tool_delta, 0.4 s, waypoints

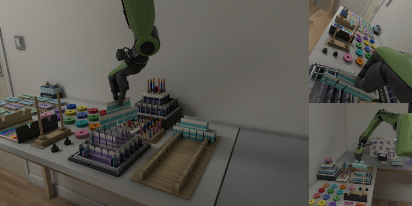R -114 194 653, -5 100 2, -69 -5 72, 0, tips 15 40 124, 16 53 126, 6 44 67, -10 42 60. Base. Camera 367, 0 29 96, 100 0 0

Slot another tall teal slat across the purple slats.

R535521497492501474500t501508498i501493498m500500500r500500500 B500500500
